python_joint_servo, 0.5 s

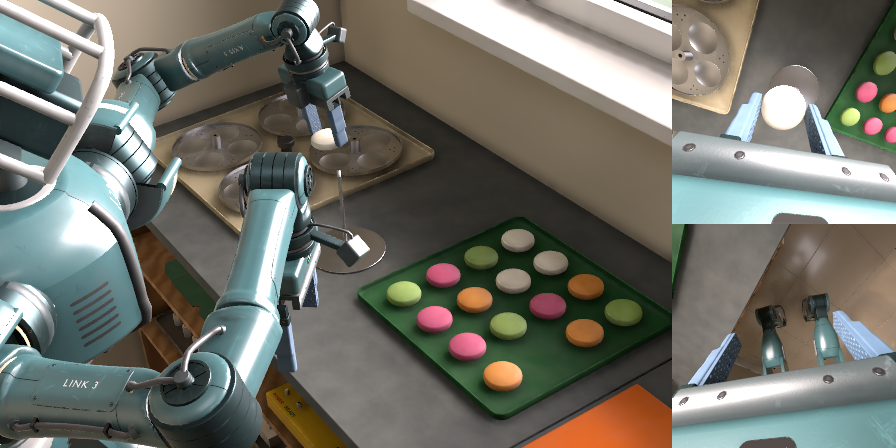R joints 100 16 -78 107 -77 101 -87, 353 0 994, 0 0 -100, 0 -100 0, 110. L joints 118 109 -94 118 -96 108 61, 278 526 965, 12 12 -99, 80 -60 2, 52. Torso joints 309. Base. Camera 668 -983 1824, -21 81 -55, 98 19 -9
right.servo_j([1.739, 0.277, -1.361, 1.859, -1.338, 1.765, -1.518])
right.gripper.move(0.110)
left.servo_j([2.056, 1.894, -1.636, 2.057, -1.667, 1.893, 1.060])
left.gripper.move(0.052)
torso.move(0.309)
base.move(0.000, 0.000, 0.000)

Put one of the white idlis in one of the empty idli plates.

right.servo_j([1.741, 0.276, -1.360, 1.858, -1.337, 1.766, -1.518])
left.servo_j([1.740, 2.203, -1.484, 1.999, -1.707, 1.700, 0.909])
left.gripper.move(0.050)
